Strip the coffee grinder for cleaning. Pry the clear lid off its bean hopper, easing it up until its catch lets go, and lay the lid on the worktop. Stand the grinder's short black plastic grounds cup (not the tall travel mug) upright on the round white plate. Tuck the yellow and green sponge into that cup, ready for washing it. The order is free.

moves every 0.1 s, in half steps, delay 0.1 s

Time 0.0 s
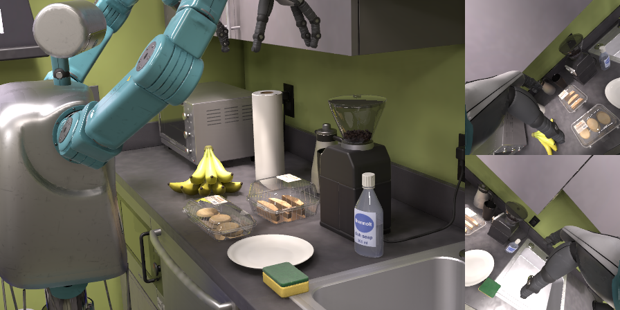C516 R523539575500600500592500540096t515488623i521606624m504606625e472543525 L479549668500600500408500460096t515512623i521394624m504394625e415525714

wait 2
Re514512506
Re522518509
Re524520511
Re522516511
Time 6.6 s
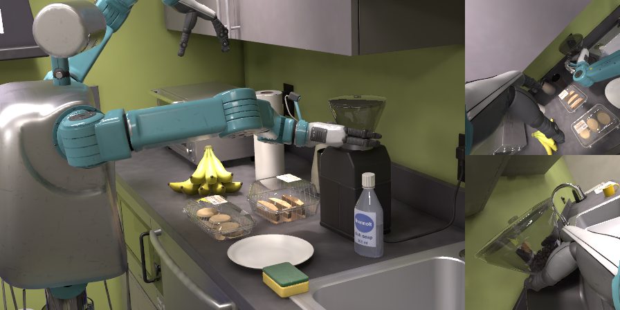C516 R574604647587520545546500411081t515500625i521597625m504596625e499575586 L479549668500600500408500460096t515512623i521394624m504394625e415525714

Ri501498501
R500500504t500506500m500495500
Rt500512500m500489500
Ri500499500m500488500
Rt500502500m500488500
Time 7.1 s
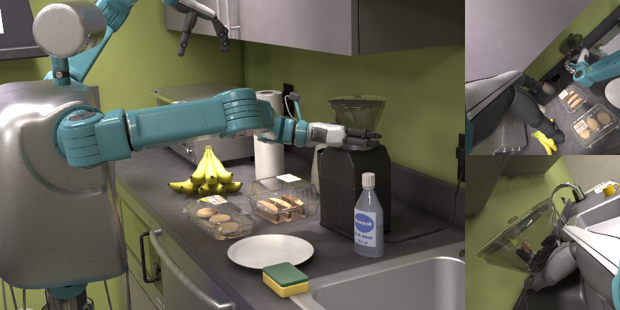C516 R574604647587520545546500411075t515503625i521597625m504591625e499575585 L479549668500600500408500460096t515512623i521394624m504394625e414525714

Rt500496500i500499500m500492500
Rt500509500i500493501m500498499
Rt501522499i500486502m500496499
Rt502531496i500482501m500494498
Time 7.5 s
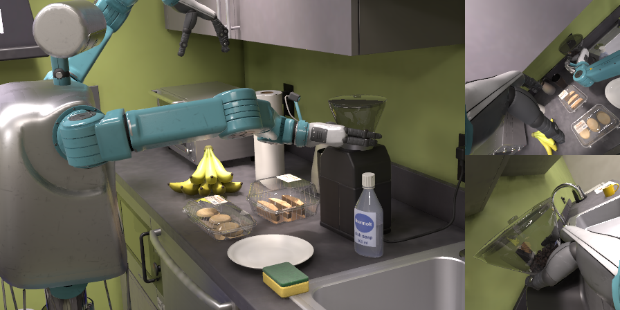C516 R574604647587520545546500411070t515505624i521596625m504584626e499575586 L479549668500600500408500460096t515512623i521394624m504394625e415525714

Rt502526497m500491499
R500500504t502523497m500491498
Rm500490498
Ri500489501
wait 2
R498500504498494502500
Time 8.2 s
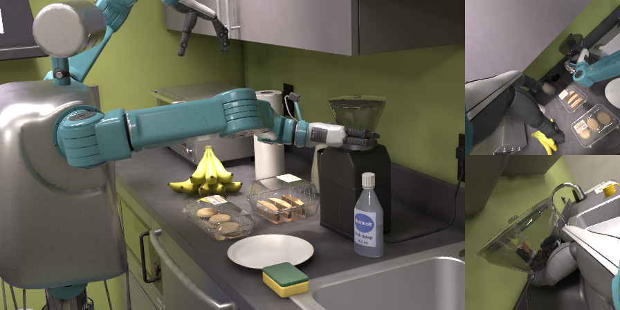C516 R574604647587520545546500411060t515512624i520590625m505584625e499575586 L479549668500600500408500460096t515512623i521394624m504394625e414525714

R498500504498488502500
R496500504498480500500
R494500504500470500500
R494500502500462502500
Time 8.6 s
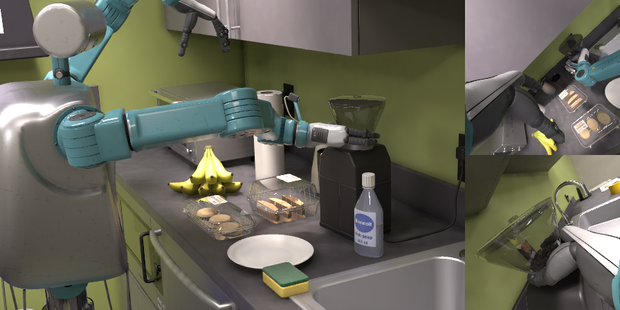C516 R574604648584520551552500414060t515512624i520590625m505584625e499574583 L479549668500600500408500460096t515512623i521394624m504394625e415525714

R494500500500460502500
R494500500500458502500
R494500502498458502500
R492500500498458502500
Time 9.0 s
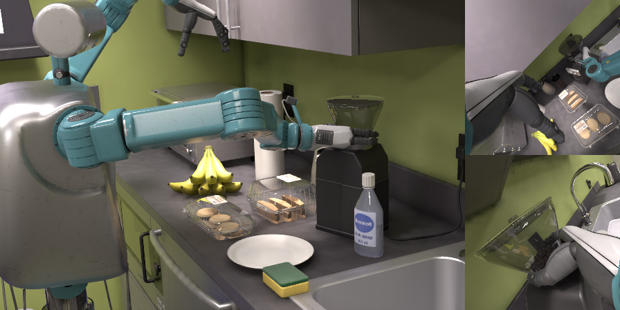C516 R572604649568520571572500431060t515512624i520589625m505584625e500572570 L479549668500600500408500460096t515512623i521394624m504394625e414525714

R492500500500458500500
R494500500500458500500
R494500500498458502500
R494498500498458502500e493504458
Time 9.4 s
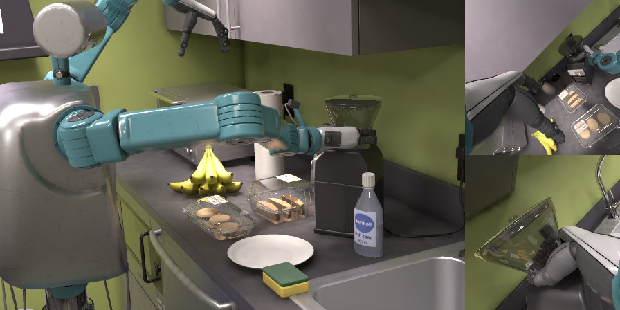C516 R570604650545520587589499454059t516512624i520589625m505584625e499572559 L479549668500600500408500460096t515512623i521394624m504394625e414525714

R494498500500458500500e493504466
R496498500500458500500
R494498500498458500500
R494498500498462500500t501522497i502489501
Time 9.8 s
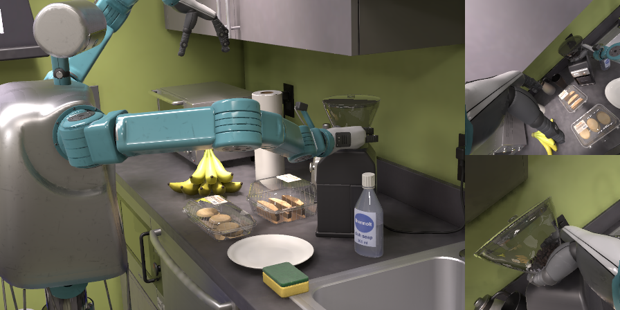C516 R567604651518520596598500482059t515512624i520589625m505584625e498575552 L479549668500600500408500460096t515512623i521394624m504394625e414524714

R494498502500466500500
R496498500498468500500
R498500498498470500500e492586506
R498500496498470500500
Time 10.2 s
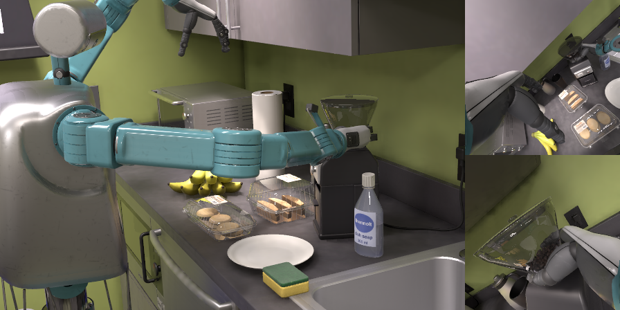C516 R565604652494520598600500506059t516512624i521589625m505584625e497587549 L479549668500600500408500460096t515512623i521394624m504394625e414525714

R498500496498468500500
R496500498498466498500
R496500500500470500500
R494500502500478500500
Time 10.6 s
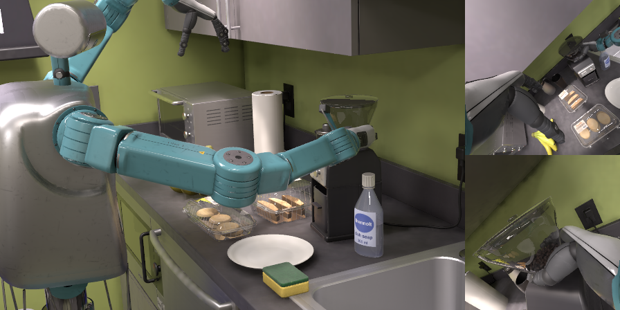C516 R564604651474521594596500527059t516512624i521589625m505584625e496599555 L479549668500600500408500460096t515512623i521394624m504394625e414525714

hold
R496500502498492498500
hold
R496498502498496500500
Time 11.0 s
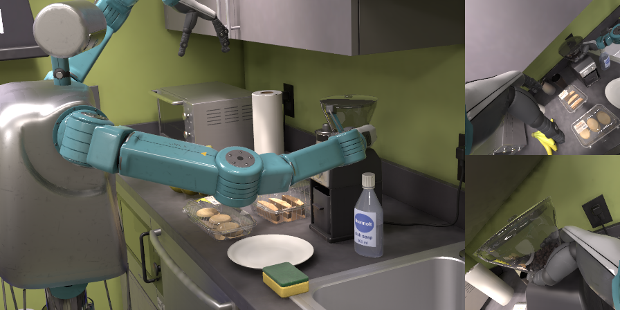C516 R564604651466520592594500535059t516512624i521589625m505584625e497600559 L479549668500600500408500460096t515512623i521394624m504394625e414525714

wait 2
Rt500514499i500493501m499494499
Rt500503500i500498500m500499500
R498498500t500499500i500501500m500501500
Rt500499500i500501500m500501500
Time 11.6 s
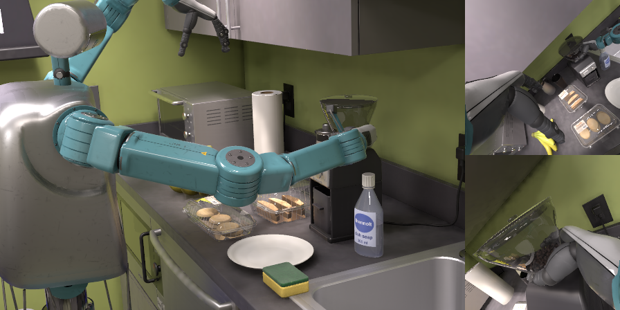C516 R564604651465520592594500535061t516512624i521590625m505585625e497600559 L479549668500600500408500460096t515512623i521394624m504394625e415525714

Rt500499500i500501500m500502500
Rt500498500i500502500m500502500
Rt500491500i500506500m500507500
Rt500485500i500510500m499511500
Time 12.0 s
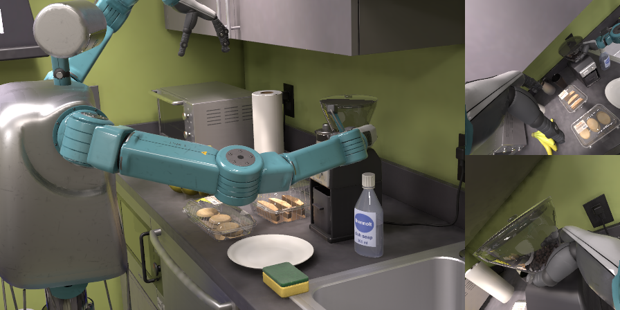C516 R564604651464521591593500536066t515509624i521593625m506588625e497600560 L479549668500600500408500460096t515512623i521394624m504394625e415525714

Rt500487500i500509500m499509500
Rt500494500i500505500
Rm499501500
hold
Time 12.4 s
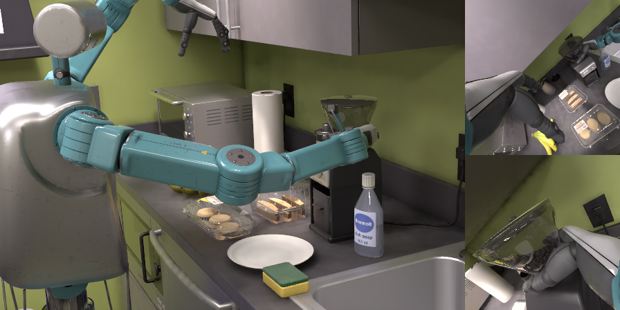C516 R564604650464521591593500537092t515495624i521607624m505597625e497600560 L479549668500600500408500460096t515512623i521394624m504394625e415525714

Ri501495501
Ri501495502
R500498496i501495502
R505496484
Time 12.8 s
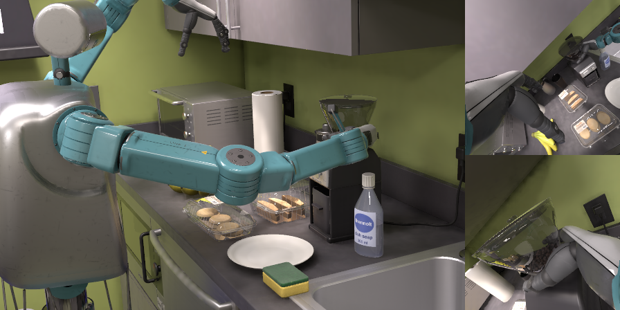C516 R564604650464521591593500537089t515496624i521604625m504598625e497600560 L479549668500600500408500460096t515512623i521394624m504394625e415525714

R511490470i500495501
R516486451i500496501
R520486445i500499500
R520490451
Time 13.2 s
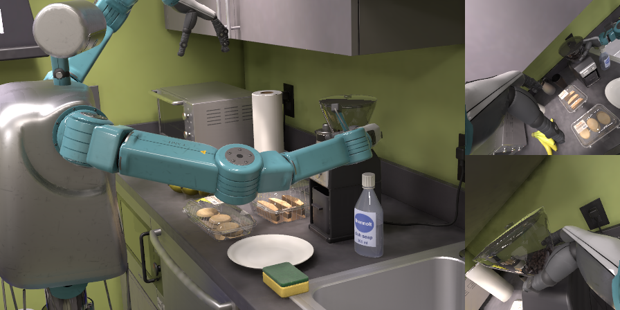C516 R565603645464521591593500537087t515496624i521599626m504598625e497599558 L479549668500600500408500460096t515512623i521394624m504394625e414525714

R515492468i500500499
R507496484i500498499
hold
hold
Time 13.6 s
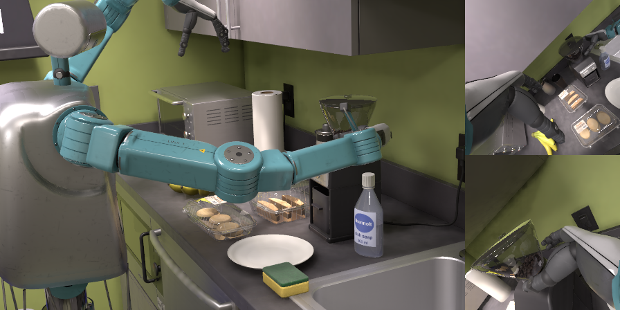C516 R569601637464521591593500537087t515496624i521598625m504598625e497597557 L479549668500600500408500460096t515512623i521394624m504394625e415525714

hold
R502498490500506504500t500505500i500495500m500496500
R501496478498512508500t500511500i500489500m500490500
R497494458499522516500t500513500i500486500m500488500
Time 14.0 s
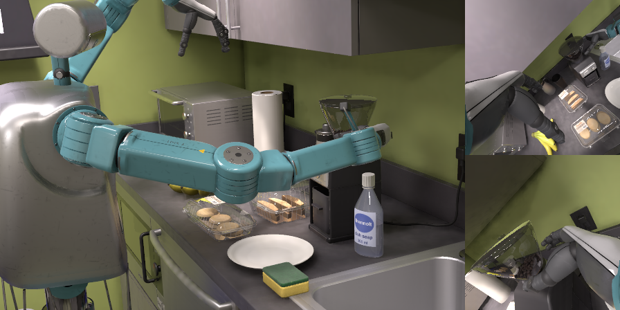C516 R569601636466520592594502534082t515499624i521595625m504596625e497597555 L479549668500600500408500460096t515512623i521394624m504394625e415525714

R486492444503530522500t500513500i500486500m500488500
R462494431511532528500t500512500i500487500m500488500
R436496426519532531500t500511500i500487500m500488500
R422504434525532533500t500510500i500488500m500488500
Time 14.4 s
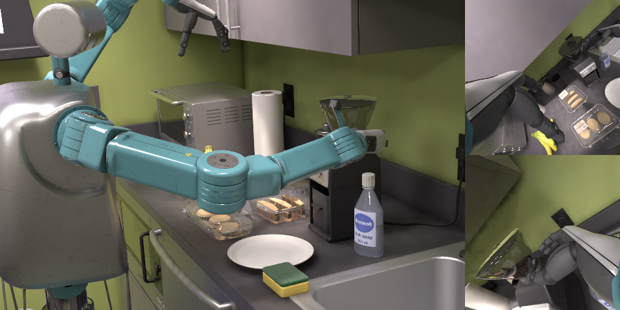C516 R565599624484512598598517514050t515514624i521578625m504581625e490595536 L479549668500600500408500460096t515512623i521394624m504394625e415525714

R422510450525530533500t500509500i500494500m500488500
R437514472521524527500t500509500i500496500m500495500
R454512485517518521500t500502500i500497500m500495500
R464512491515514520500t500503500
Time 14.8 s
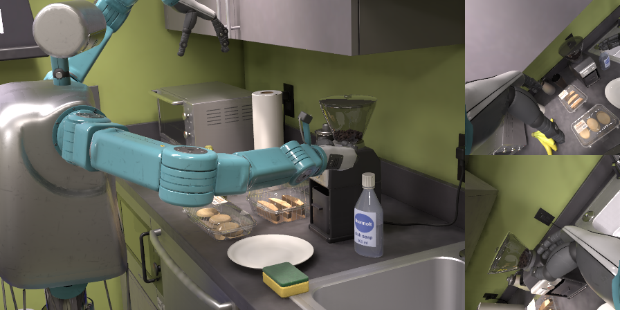C516 R551601614504494600593536498029t515525624i521569625m504569625e478586516 L479549668500600500408500460096t515512623i521394624m504394625e415525714

R464518491515516520500e486478486
R456530495519522525500t501512497i499494498m500496498e486496486
R448540500521528531500t500501500i499500500m500499500
R448546508523532535500t500507498i500496499m500497499
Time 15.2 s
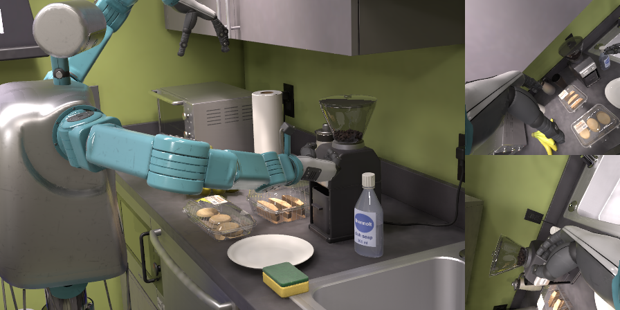C516 R543605613520483596585552491019t516530623i521564624m504565624e474580513 L479549668500600500408500460096t515512623i521394624m504394625e415524714

R453550517525532535500t499496501i500503501m500502501
R459554525525532535500
R465554531525532535500i500503501
R471556535525532535500
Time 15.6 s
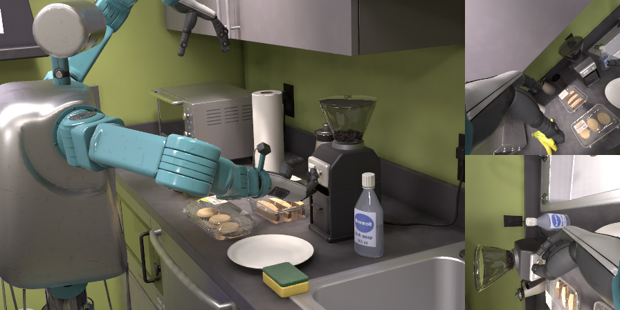C516 R534615616548476585565574484022t515529624i521566625m504566625e478582517 L479549668500600500408500460096t515512623i521394624m504394625e415525714

R477558539525532535500
R483560543525534535500
R489560544525534535500
R495560546525532535500
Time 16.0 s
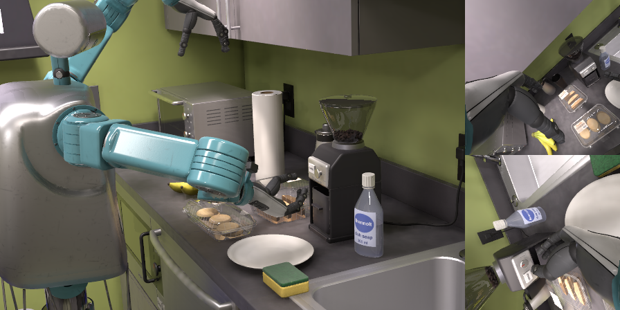C516 R531628624572477566540591487024t515528624i521567625m504567625e489587532 L479549668500600500408500460096t515512623i521394624m504394625e414524714

R501558546525532533500e531532585
R507554544523530531500
R511546540519526527500
R509534528515520522500
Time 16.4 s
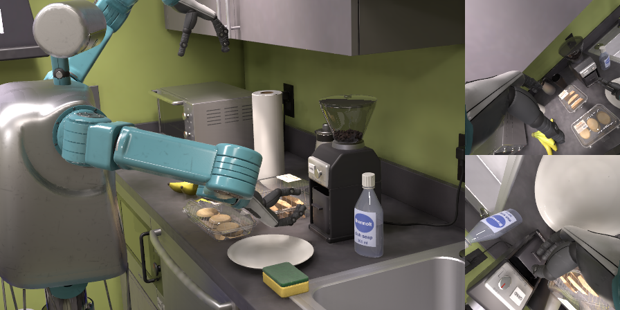C516 R532640632589487544516599498024t515528624i521567625m504567625e496595549 L479549668500600500408500460096t515512623i521394624m504394625e415525714

R507522518508512516500
R504510508504506508500
hold
R500500500
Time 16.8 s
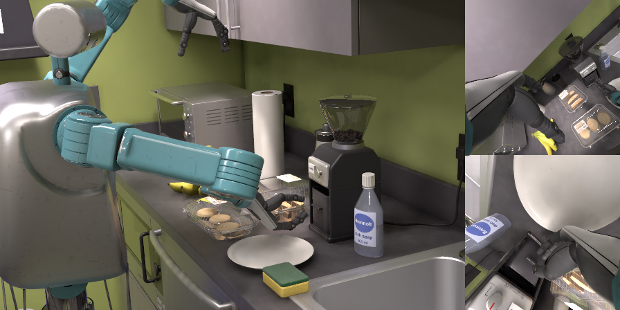C516 R533645635593493536507600503024t515528624i521567625m504567625e497598556 L479549668500600500408500460096t515512623i521394624m504394625e414525714

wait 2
R510502504500498500500
R520504505
R528506507500496500500
R530506509
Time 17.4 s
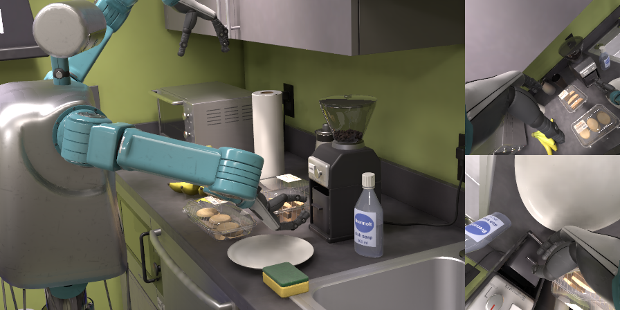C516 R536645636593493536507600503024t515528624i521567625m504567625e497598556 L479549668500600500408500460096t515512623i521394624m504394625e414525714

R528506509
R524504509500498500500
R520502507
R516500507
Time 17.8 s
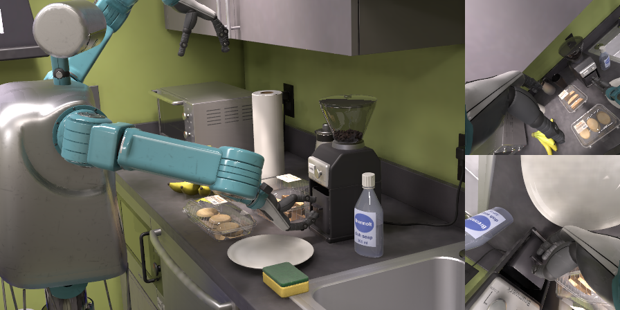C516 R541646638592493538507600503024t515528624i521567625m504567625e497598557 L479549668500600500408500460096t515512623i521394624m504394625e415525714

R510500504
hold
hold
hold
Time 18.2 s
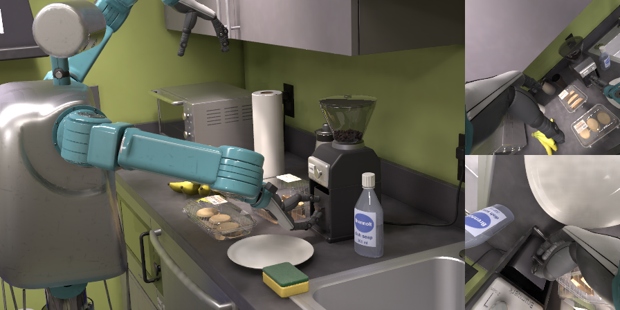C516 R543646638592493538506600503024t515528624i521566625m504567625e497598558 L479549668500600500408500460096t515512623i521394624m504394625e415525714

Rt500504500i500496500m500495500
hold
Ri500496500m500495500
R502498502t500503500i500496500m500495500
Rt500503500i500496500m500495500
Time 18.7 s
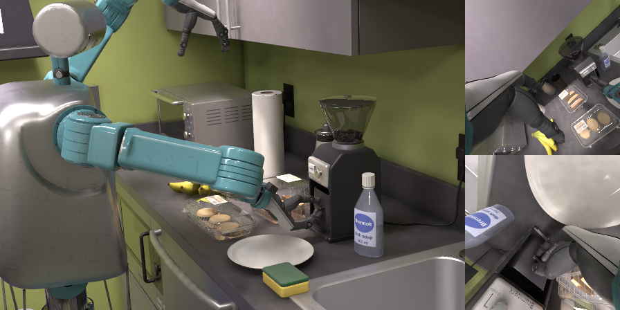C516 R543646638592493538506600503016t515531624i521563625m504562625e497598558 L479549668500600500408500460096t515512623i521394624m504394625e415525714

Rt500503500i500496500m500495500
Rt500503500i500495500m500495500
Rt500503500i500495500m500495500
Rt500503500i500495500m500499500
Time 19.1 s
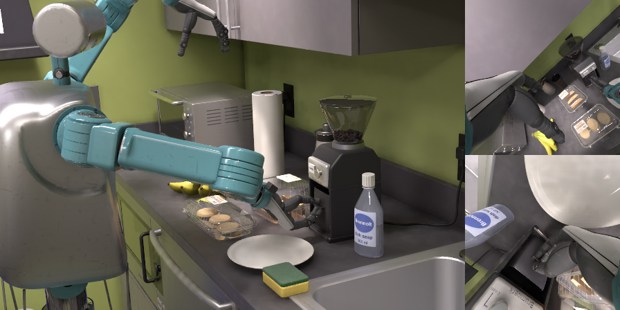C516 R543646639592493538506600503007t515535624i521558625m504556626e497598558 L479549668500600500408500460096t515512623i521394624m504394625e415525714

Rt500504500i500495500
Rt500499500i500495500
Rt500506498i500496498m500496498
Rt501513496i499492496m500493498
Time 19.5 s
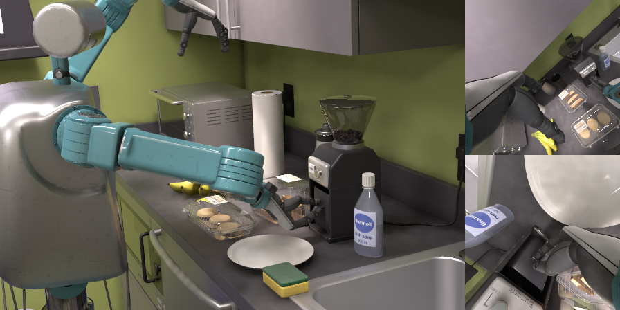C516 R543646639592493538507600503004t515535624i521554626m504556626e497598558 L479549668500600500408500460096t515512623i521394624m504394625e415525714

Rt502520492i499489494m500492496
Rt502519493m501494497
Rm501493497
hold
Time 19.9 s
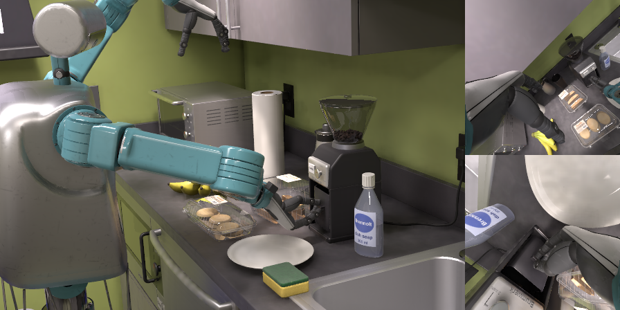C516 R544646639592493539507600503001t515537624i521553625m504553625e497598558 L479549668500600500408500460096t515512623i521394624m504394625e415525714

hold
R496494498
R488488494
R470488487
R451494478
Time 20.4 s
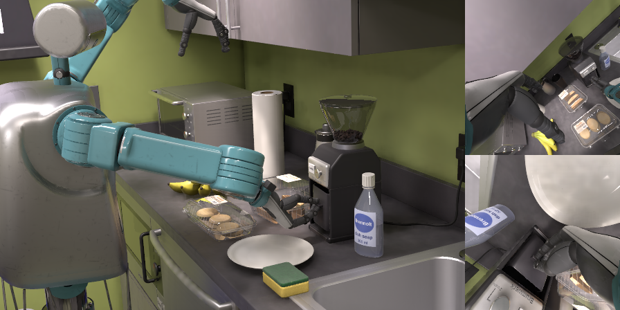C516 R542645638592493539507600503001t515537624i521553625m504553625e497597557 L479549668500600500408500460096t515512623i521394624m504394625e415525714

R439498474
R435500474
R435500472
R439498470500498500500e495500478
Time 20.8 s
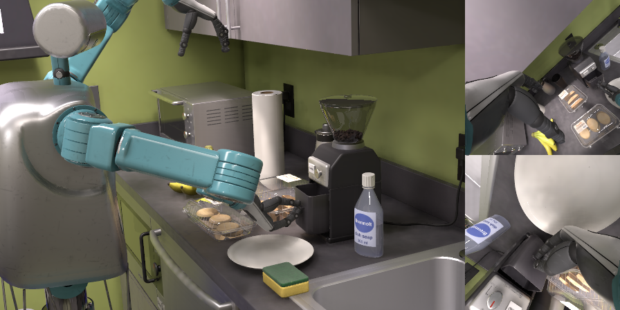C516 R529644632592493539506600503001t515537624i521553625m504553625e496598552 L479549668500600500408500460096t515512623i521394624m504394625e415525714

R451498462500488500500
R463498455500478500500
R474498451500474500500
R480498451500472500500
